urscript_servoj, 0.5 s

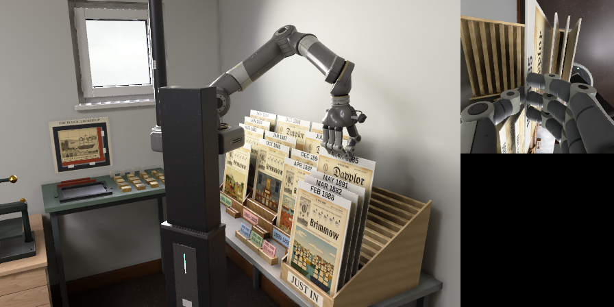R joints 36 53 -78 109 37 84 50, 68 -521 493, 7 -5 -100, -85 52 -9, 0, tips 0 -27 176, 30 -7 167, 0 -7 166, -30 -7 166. Torso joints 991. Base. Camera -1248 -908 820, 82 52 -23, 53 -85 -3
servoj([0.6341, 0.9258, -1.3696, 1.8947, 0.6497, 1.4732, 0.8760])
rq_move(255)
set_thumb([0.000, -0.027, 0.176])
set_index([0.030, -0.007, 0.167])
set_middle([0.000, -0.007, 0.166])
set_ring([-0.030, -0.007, 0.166])
set_torso([0.991])
set_base([0.000, 0.000, 0.0000])

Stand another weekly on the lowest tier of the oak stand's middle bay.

servoj([0.3840, 0.7884, -1.5662, 1.9372, 0.4471, 1.5778, 0.9808])
set_thumb([0.000, 0.000, 0.165])
set_index([0.030, -0.021, 0.157])
set_middle([0.000, -0.021, 0.157])
set_ring([-0.030, -0.021, 0.157])
set_base([0.000, 0.000, -0.0002])
